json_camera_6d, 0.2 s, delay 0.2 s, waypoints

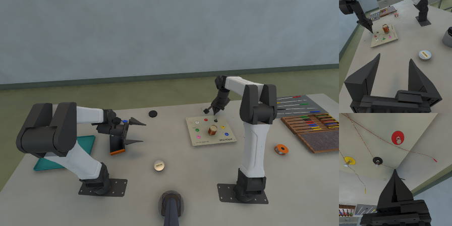R 290 6 838, 14 55 82, -73 -51 46, 0. L -128 93 617, 94 21 26, -13 95 -30, 75. Camera 645, 0 -68 -73
{"right": {"position": [0.290, 0.006, 0.838], "rotation": [-0.672, 0.661, -0.334, -0.728, -0.508, 0.461], "gripper": 0.000}, "left": {"position": [-0.128, 0.093, 0.617], "rotation": [0.304, -0.251, -0.919, -0.125, 0.946, -0.300], "gripper": 0.075}}

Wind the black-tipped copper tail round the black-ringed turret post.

{"right": {"position": [0.283, 0.008, 0.837], "rotation": [-0.660, 0.687, -0.306, -0.733, -0.498, 0.464], "gripper": 0.000}, "left": {"position": [-0.128, 0.093, 0.617], "rotation": [0.304, -0.252, -0.919, -0.126, 0.945, -0.300], "gripper": 0.075}}
